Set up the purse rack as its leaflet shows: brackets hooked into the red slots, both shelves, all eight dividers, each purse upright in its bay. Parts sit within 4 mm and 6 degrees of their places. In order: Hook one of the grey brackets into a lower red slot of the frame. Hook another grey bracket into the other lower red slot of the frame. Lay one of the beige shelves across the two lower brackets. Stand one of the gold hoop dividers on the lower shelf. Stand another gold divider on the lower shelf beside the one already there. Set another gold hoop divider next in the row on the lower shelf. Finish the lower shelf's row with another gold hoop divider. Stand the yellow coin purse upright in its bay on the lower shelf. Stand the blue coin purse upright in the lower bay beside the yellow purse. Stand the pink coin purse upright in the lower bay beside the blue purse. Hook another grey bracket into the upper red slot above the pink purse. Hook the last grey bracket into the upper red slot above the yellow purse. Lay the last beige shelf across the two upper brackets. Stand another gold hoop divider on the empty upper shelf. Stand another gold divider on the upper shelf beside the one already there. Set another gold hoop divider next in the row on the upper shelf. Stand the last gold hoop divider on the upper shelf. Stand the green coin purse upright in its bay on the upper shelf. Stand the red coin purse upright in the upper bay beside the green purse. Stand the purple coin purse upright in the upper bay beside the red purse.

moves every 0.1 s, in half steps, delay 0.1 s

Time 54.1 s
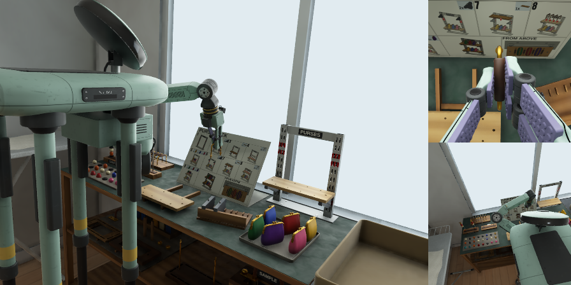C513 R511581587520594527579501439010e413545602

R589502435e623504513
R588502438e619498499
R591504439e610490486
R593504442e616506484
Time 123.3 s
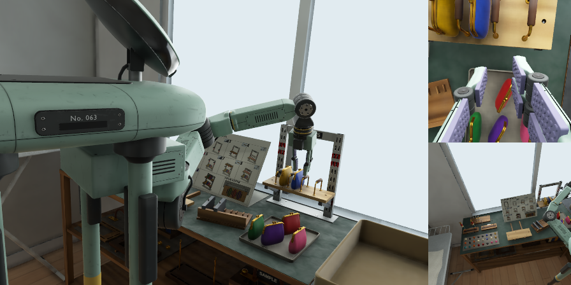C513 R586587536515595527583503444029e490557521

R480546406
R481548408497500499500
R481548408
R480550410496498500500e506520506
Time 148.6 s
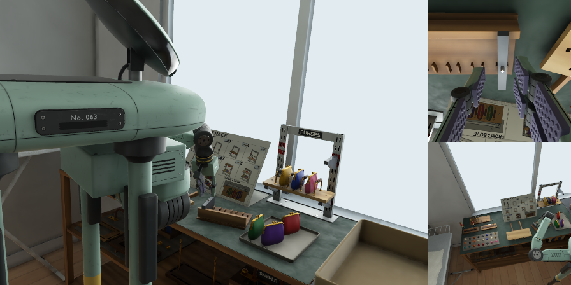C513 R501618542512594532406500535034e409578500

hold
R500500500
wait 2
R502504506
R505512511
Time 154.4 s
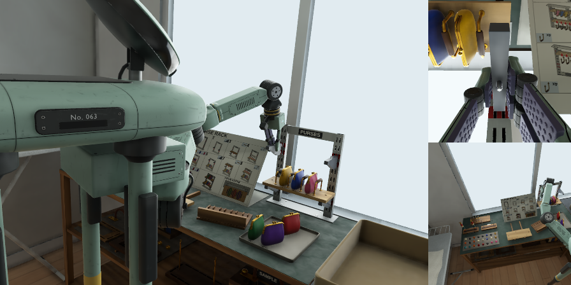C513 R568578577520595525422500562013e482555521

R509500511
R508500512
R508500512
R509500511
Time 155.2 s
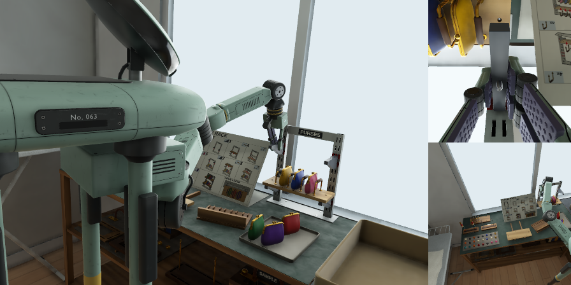C513 R571578581520595525422500562013e490554520

R501502502
R501508502
R501514502
R500516500502500499500
R500510500
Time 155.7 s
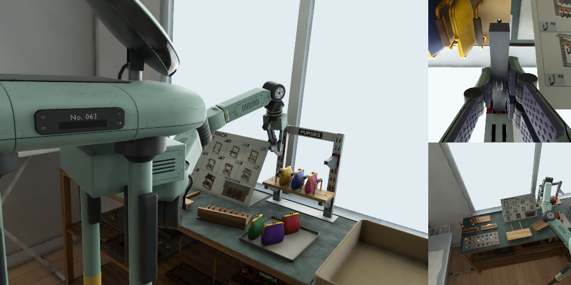C513 R571580581520595525422500562013e489555521

hold
hold
hold
R500502500500500500516
hold
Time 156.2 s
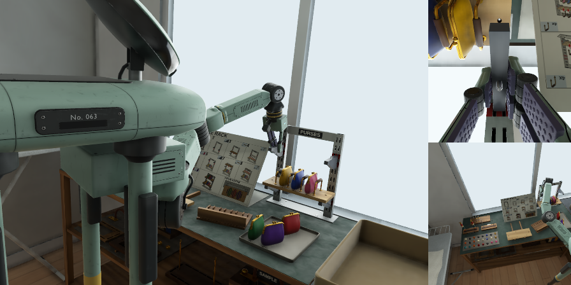C513 R571580581521594526422500562014e487556521

hold
hold
hold
hold
R499494498
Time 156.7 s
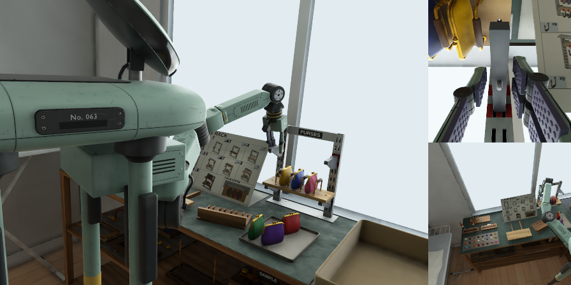C513 R571580581521594526422500562030e487556521

R499488498
R496478493
R491470489
R485456484500496500500
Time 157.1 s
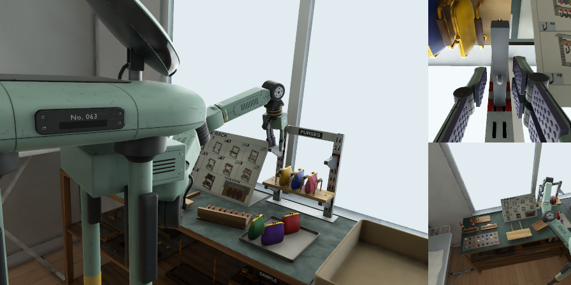C513 R571577580521594526422500562030e487555521

R480450480497494499540
R478452476496494500540
R476460477497492502540
R480476484498492501540
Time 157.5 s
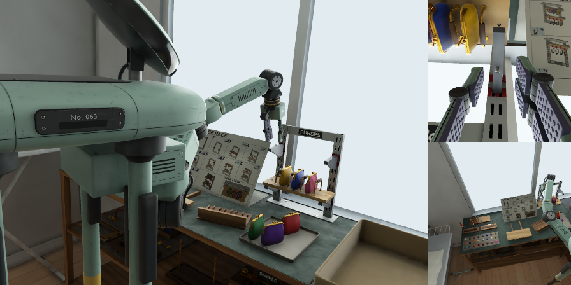C513 R566567576520595525419501559041e485550519

R486488490498494501540
R492496495498496501540
R499500498500498500540
R500500500500500500540
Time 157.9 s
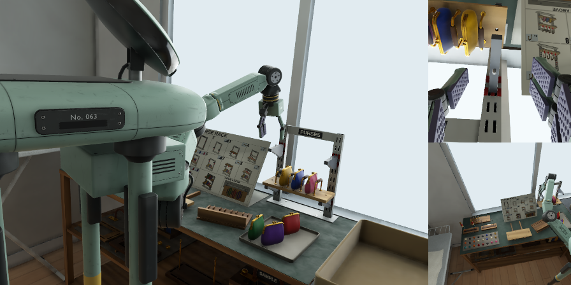C513 R564565574518595525417501556071e483547518

hold
hold
hold
hold
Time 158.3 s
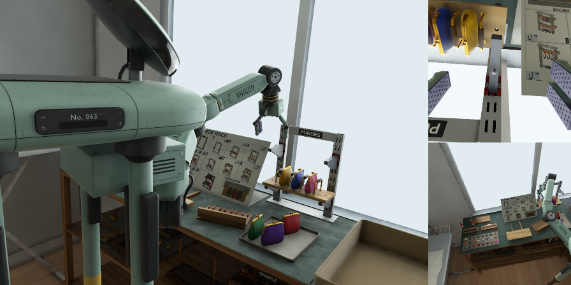C513 R564565574518595525417501556110e483547518

B500500501
B503500508
B508501521
B514501536
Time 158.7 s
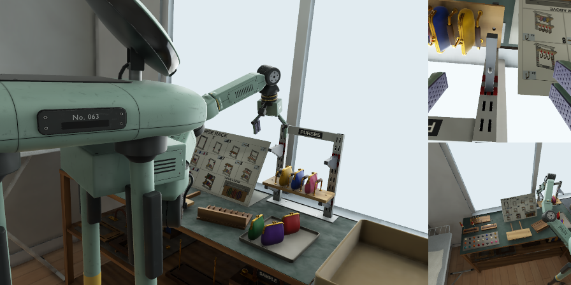C513 R562564576518595526416501555111e482547519

B518502550
B522502561
B524503568
B525503569
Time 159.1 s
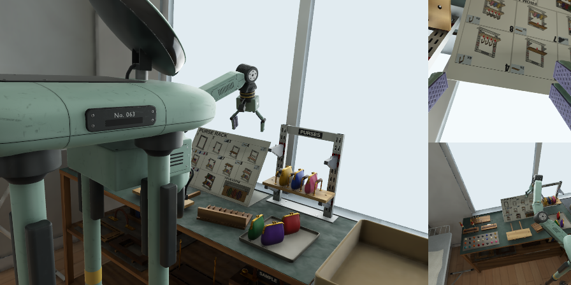C513 R542565597514595528410501543111e470547530

B525503567
B523502564
B520502556
B516501544
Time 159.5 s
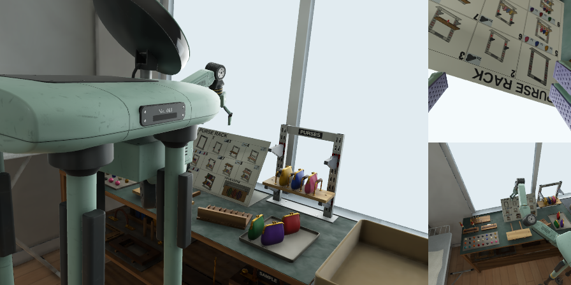C513 R504565627508595530402501522111e451547544

B511501531
B505500515
hold
hold
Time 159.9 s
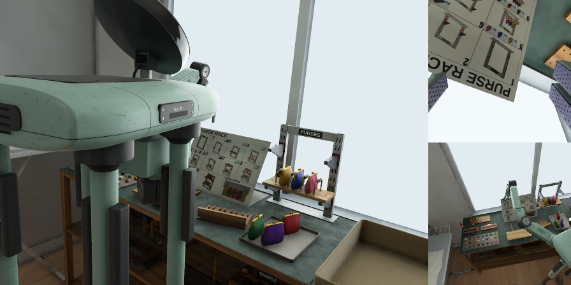C513 R489565635506595530401501514111e440547549

hold
hold
hold
hold
R496506493500496500500
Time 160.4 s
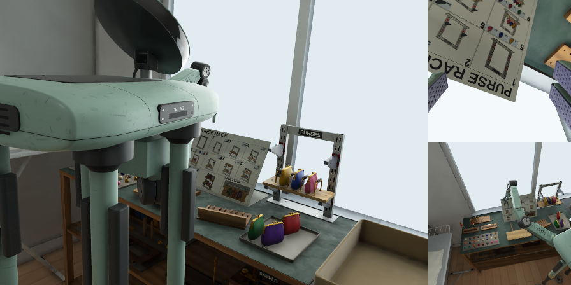C513 R490565634505595531401501515111e441547549

R489516483497492499500
R479530468494484499500
R471542452492478498500
R463556438491472497500
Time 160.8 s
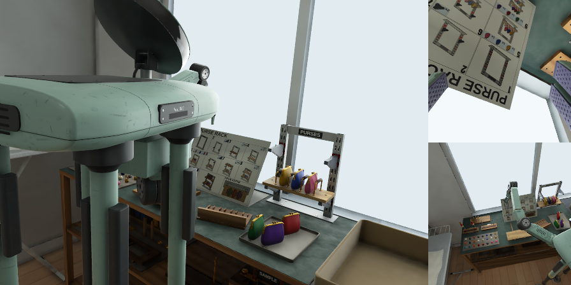C513 R488567632504595530401501510111e436549548

R457564430490468495500
R455568427488464493500
R455566427487464494500
R457568426487464494500
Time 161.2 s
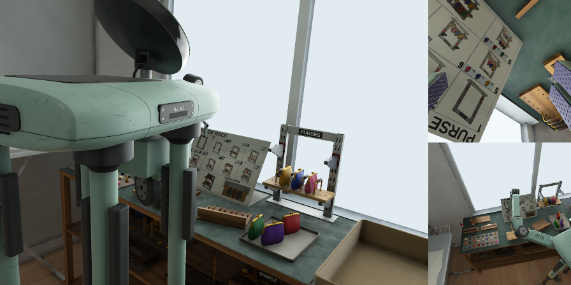C513 R480579618501597525401504489111e419554541

R458568427488466493500
R455570427490466492500
R454572425490464492500
R458568427490464492500
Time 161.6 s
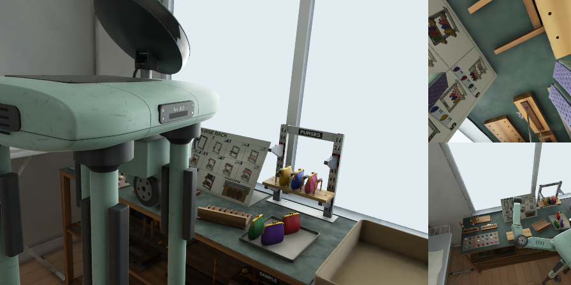C513 R470596600501598517409508459111e404561532

R459570429489464490500
R459572429491466489500
R458570432493466490500
R464562440495470492500
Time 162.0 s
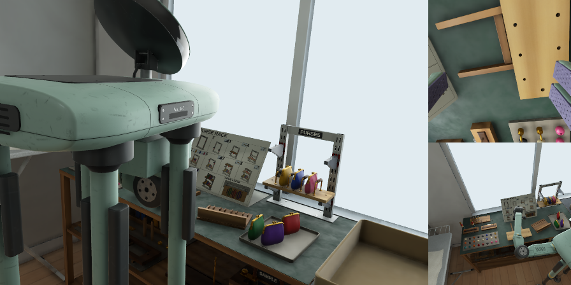C513 R461611584504599512424511436111e392570520

R469552449495474492500
R479536464495482496500
R488522477496490498500
R493510490499496498500
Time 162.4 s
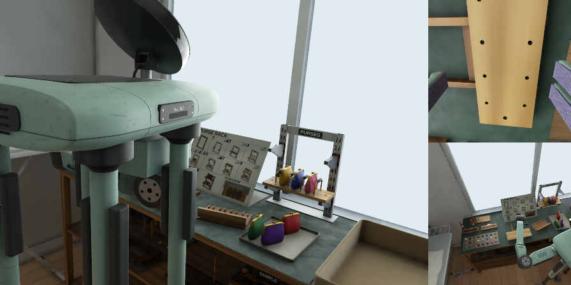C513 R455622573507599510438512423111e384577508

R498504497
hold
R501500502498500501500
hold
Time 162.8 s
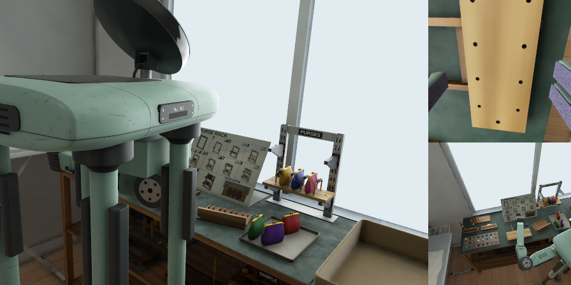C513 R454624572508599510439513421111e383578506

hold
R500508500
R499516503
R500528504
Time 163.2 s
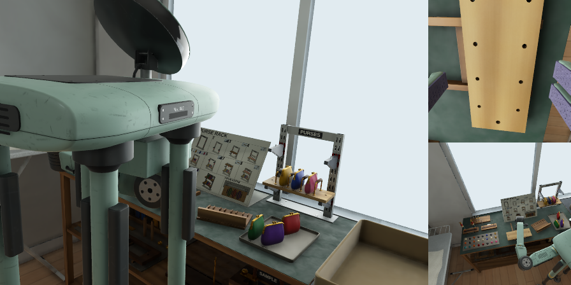C513 R454624572507599509439512421111e383578506

R502538506500502500500
R502542506
R500540504
R502534503
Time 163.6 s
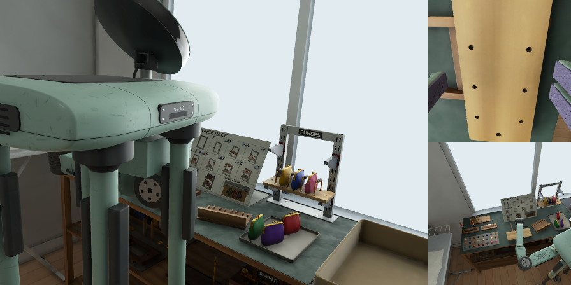C513 R454632573507599509439512422111e383582507

R502530503
R501520502
R500512500
R500504500
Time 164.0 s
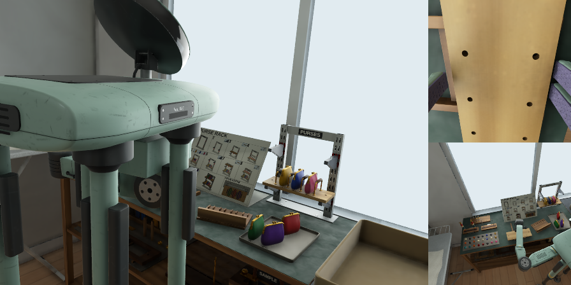C513 R454638574507599509439512422111e383585507

hold
R500500500500500500460
R500500500500500500460
R500500500500500500460
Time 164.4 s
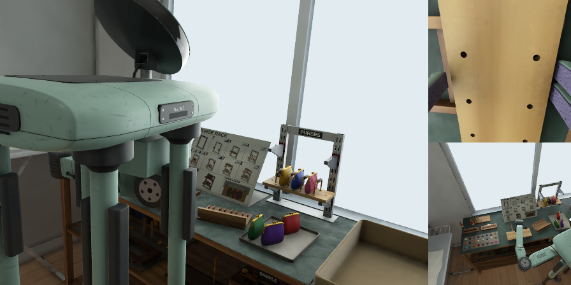C513 R455639574507599509439512422109e383585507

R500500500500500500460
R500500500500500500490
R500500500500500500490
R500500500500500500490
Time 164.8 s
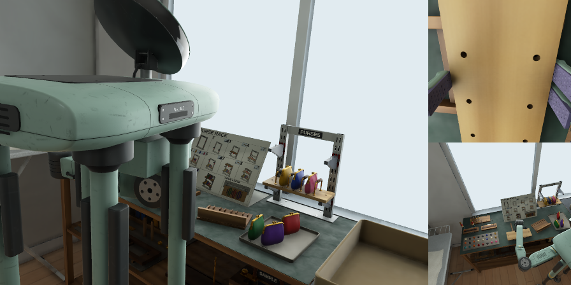C513 R455639574507599509439512422102e383585507

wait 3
R500498500
R500492500
R500482500
R500470500
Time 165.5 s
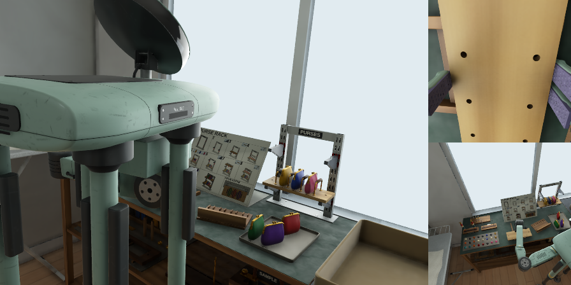C513 R455638574507599509439512422102e383585507

R504452500
R513436499
R530424495
R544416491
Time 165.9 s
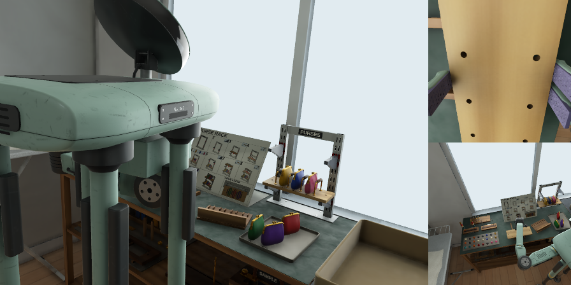C513 R456629574507599510439512422102e384580509

R559416488502500499500
R571422485
R582426483502500496500
R586428482
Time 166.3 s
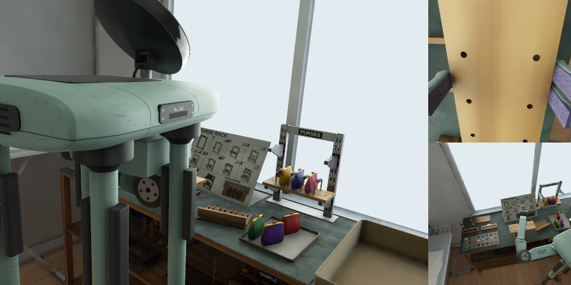C513 R466613572507599510439513422102e390569516

R589432483502502496500
R591436482
R591442482503500498500
R592444483
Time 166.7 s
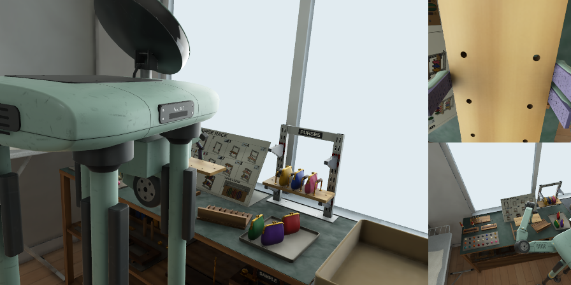C513 R484598568509599512439515422102e400558526

R595444481502500496500
R595446481e578474550
R596450483503502498500e582486554
R601452483503502498500e590476544
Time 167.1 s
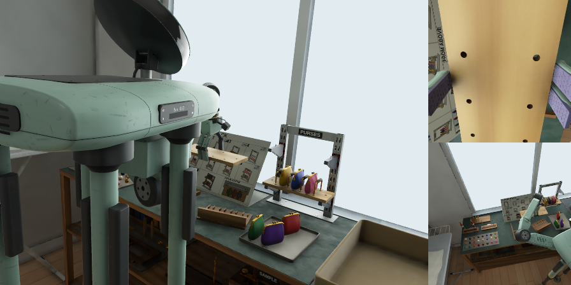C513 R507585564510599513439517422102e416548536

R601454483503500498500e592478538
R601454483502500496500e599488539
R605458485502500496500e601480527
R601464487503500498500e602486522
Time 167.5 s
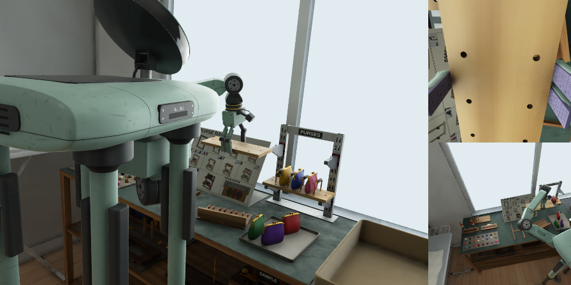C513 R529574561512598515439519423102e437544546

R605464485e611494521
R607470485e611490509
R607478488
R606480491
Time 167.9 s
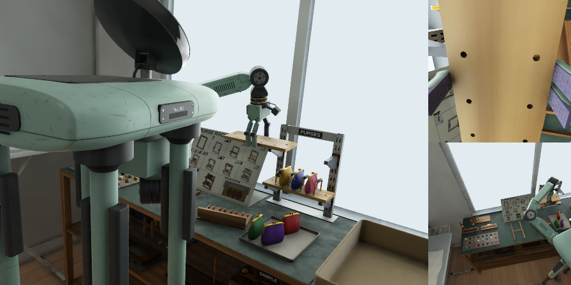C513 R552567558512598516439520423102e461541549

R608488494
R608500497
R597508502
R583514503
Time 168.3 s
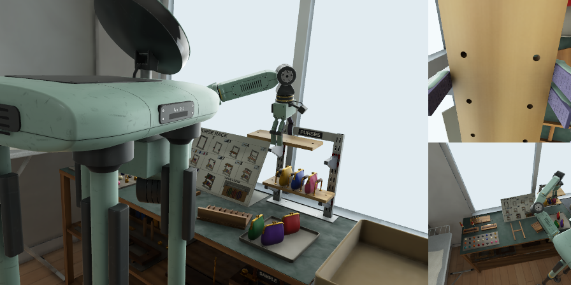C513 R575565556512598516439520423102e484538546

R556514506
R532512505
R512506504
hold
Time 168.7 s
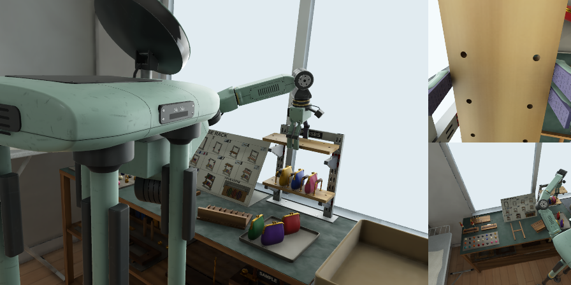C513 R588568557512598516439520423102e496540543

hold
R503502508
R508504512
R515510516499500498500
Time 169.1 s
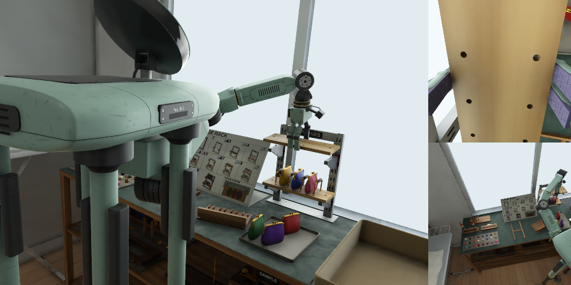C513 R589568558513598516439521423102e497541543

R519514521501500497500
R516518518
R509518511
R502518503
